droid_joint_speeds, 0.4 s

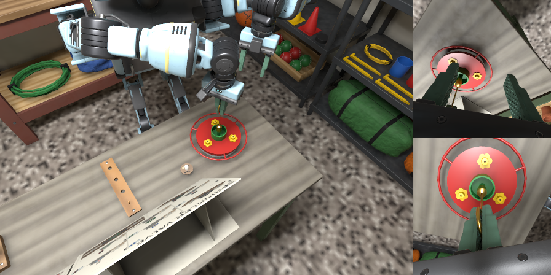R joints 153 -9 -111 64 -51 83 115, 514 96 169, 0 1 -100, -77 -63 -1, 3. L joints 149 63 -87 123 -69 91 -162, 426 246 210, 18 -18 -97, 71 70 0, 62. Torso joints 326. Base. Camera 1002 -168 833, -51 23 -83, 39 92 1

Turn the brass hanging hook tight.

[-0.14, 0.05, 0.20, -0.01, -0.22, 0.12, -1.26, 0.56, 0.00, 0.00, 0.00, 0.00, 0.00, 0.00, 0.00, 0.44, 0.000, 0.000, 0.000, 0.000]
